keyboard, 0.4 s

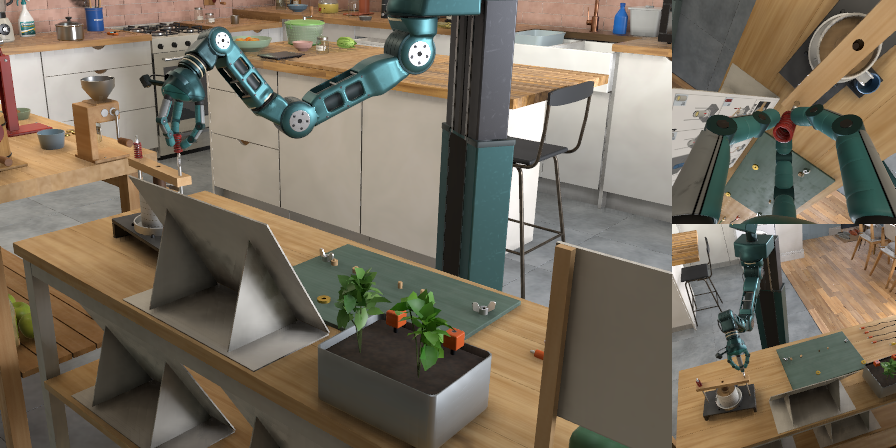R -358 425 1712, -17 97 -20, 62 26 74, 16, tips 0 -14 151, 15 9 151, -15 9 152. Base. Camera 713, 0 34 94, 100 0 0

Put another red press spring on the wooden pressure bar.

> f21 w1 x15 thumb 0 -1 0 middle -1 0 1
